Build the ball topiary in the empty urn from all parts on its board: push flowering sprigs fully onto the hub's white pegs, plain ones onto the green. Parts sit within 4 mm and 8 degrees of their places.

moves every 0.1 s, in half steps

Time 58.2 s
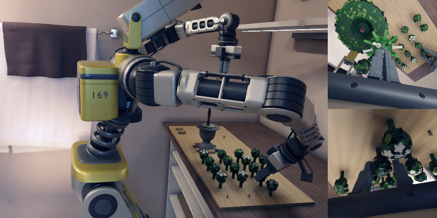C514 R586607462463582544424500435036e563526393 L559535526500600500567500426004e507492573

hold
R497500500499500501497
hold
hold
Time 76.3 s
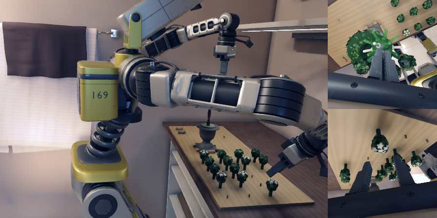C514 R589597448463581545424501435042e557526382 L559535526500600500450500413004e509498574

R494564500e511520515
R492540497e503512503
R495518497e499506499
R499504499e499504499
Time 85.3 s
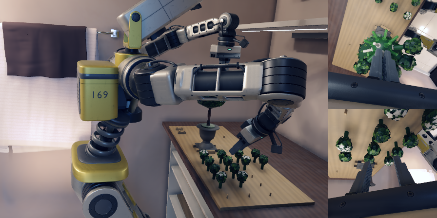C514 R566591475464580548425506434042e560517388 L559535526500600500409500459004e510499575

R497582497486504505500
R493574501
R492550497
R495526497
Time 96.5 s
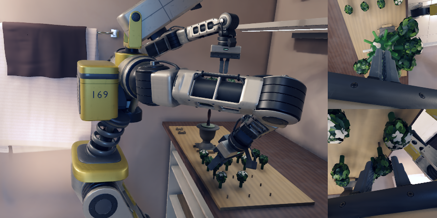C514 R548601471463582544424500435033e558525384 L559535526500600500402500520004e510500575

R502420511514496495500
R503424519525492491500
R504436523529490487500
R504448526532490488500
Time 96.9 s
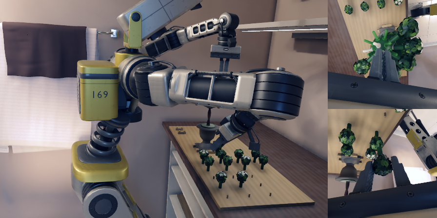C514 R549585475466576555428516433033e553522377 L559535526500600500402500520004e510500575

R504454526535490488500
R506454524535490488500
R507454523532492488500
R506454524532492488500
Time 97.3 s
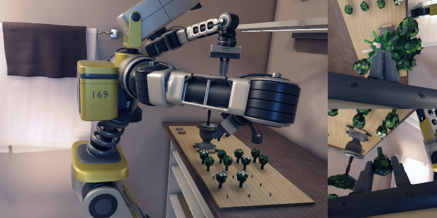C514 R550575480468564570435539435033e550524374 L559535526500600500402500520004e510500575

R504452523533490486500
R504452523533490486500
R504452523532490488500
R504452523532490488500
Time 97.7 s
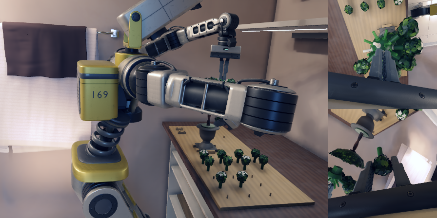C514 R551564485468548581445561442033e548527372 L559535526500600500402500520004e510500575

R504452523532492488500
R503452521535492488500
R502450520535490488500
R503450521532490488500
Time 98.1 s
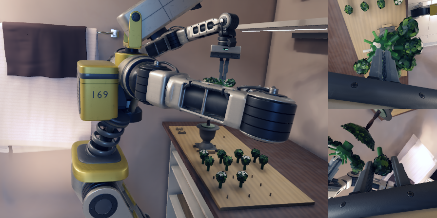C514 R552553490466530589455578457033e549531373 L559535526500600500402500520004e510500575

R503450521532490488500
R503450521533490486500
R504452526533490486500e519516524
R504454534530492489500e525516534
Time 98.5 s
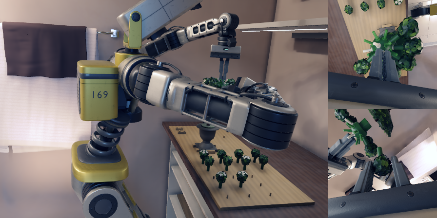C514 R553543495461511591467591474033e552535377 L559535526500600500402500520004e510500575

R507466553519494491500
R509482561507498496500
R508492541 L500500500
hold
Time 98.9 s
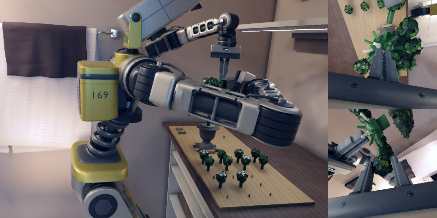C514 R555537506459505591471594482033e559537386 L559535526500600500402500520004e510500575

R500500500
hold
R499500501500500500509
hold
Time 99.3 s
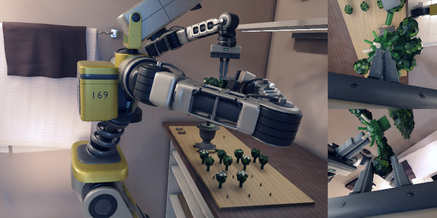C514 R555537506459505591471594482033e559537386 L559535526500600500402500520004e510500575

R500502500497502500500
hold
R501502501497502500500
R500502506
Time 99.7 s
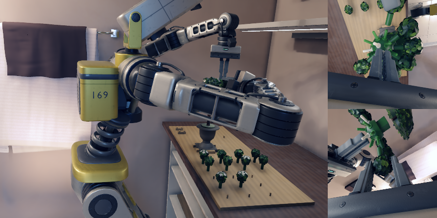C514 R555538506460506592470594481034e559537386 L559535526500600500402500520004e510500575

R501502510
R502502511
R504502510
R502502509
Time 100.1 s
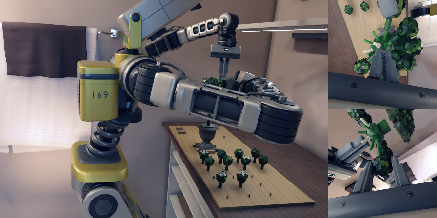C514 R555538508460507592470593480034e560537388 L559535526500600500402500520004e510500575

R501502507
hold
hold
R500500500
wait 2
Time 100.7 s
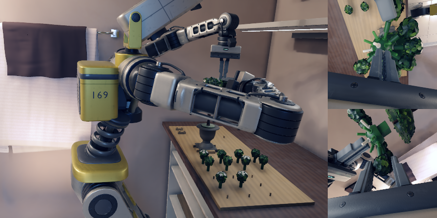C514 R555539509460507592470593480034e560537389 L559535526500600500402500520004e510500575

R501502507
R502504514
R503504516
R502502514
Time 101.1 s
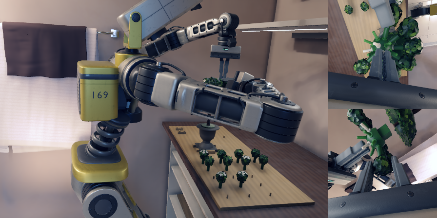C514 R556539512460507592470593480034e561537391 L559535526500600500402500520004e510500575

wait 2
R500500500
hold
R500500500500500500510
R500500500500500500508
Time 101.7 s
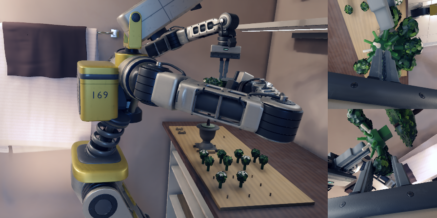C514 R556539513460507592470593480043e562537392 L559535526500600500402500520004e510500575

hold
hold
R500500494
R503496468
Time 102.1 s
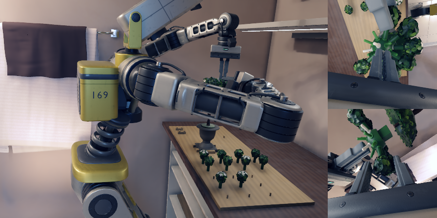C514 R556539512460507592470593480042e562537392 L559535526500600500402500520004e510500575

R509496438499500501500
R521508430490504507500
R531526442481510512500 L500500500501502501500e497490497
R537540467475512514500 L500500500501508501500e497488497
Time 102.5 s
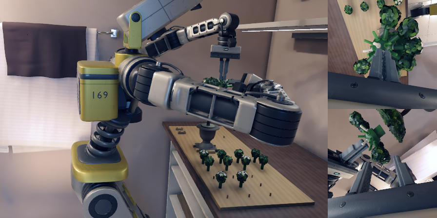C514 R559540500463510592467591476042e555535381 L559535526500600500402500521004e510499575

R539548489471514515500 L500498500500514500500e496490498
R541550501469514517500 L500500500499522499500e494490500
R541550501468514518500 L500500500500530500500
R541550498468514518500 L500500500500532500500
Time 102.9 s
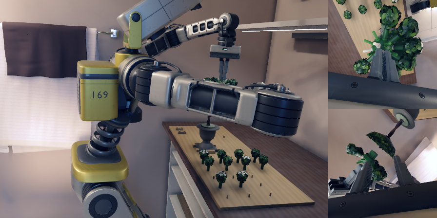C514 R569552498470529591451577460042e556530382 L559535526500600500407500536004e509497575

R541552498468514515500 L500500500500532500500
R538552498468514515500 L500500500500532500500
R538550498469516517500 L500498500500532500500
R540550496469516517500 L500498500500532500500
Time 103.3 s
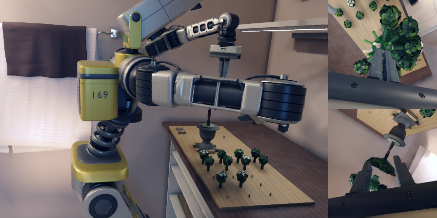C514 R578563497475546585437559450042e560526387 L559535526500600500419500558004e510499575

R540550496469514517500 L500500500500532500500
R539550495469514517500 L500500500500526500500
R537550496468516515500 L500500500500518500500
R537548496468516515500
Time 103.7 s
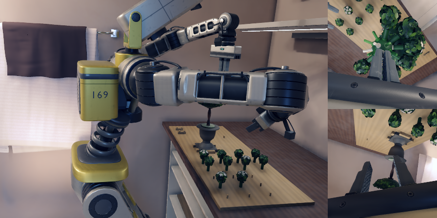C514 R586575496477562575425538446042e563522395 L559535526500600500432500573004e510500575

R539548495469514517500 L500500500500502500500
R537548494469514517500
R536550495469514517500
R536556498469514517500
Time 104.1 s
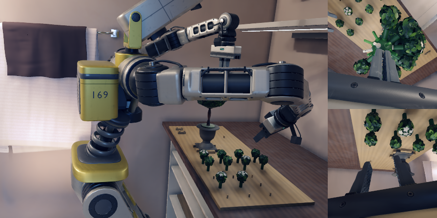C514 R594585495476575561416515448042e567520407 L559535526500600500432500574004e510500575

R533564498471514515500
R520576501481510509500
R505584506490504504500
R496566504
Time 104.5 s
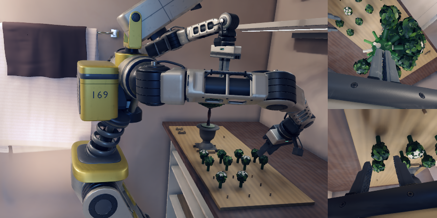C514 R599602495473582551412500453042e570527418 L559535526500600500432500574004e510500575

R492540500
R495518497
hold
hold
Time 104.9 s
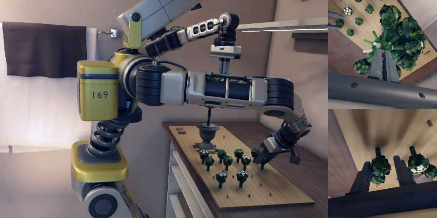C514 R598607495473582551411500453042e570530419 L559535526500600500432500574004e510500575

hold
R500500500500500500497
R500500500500500500496
hold
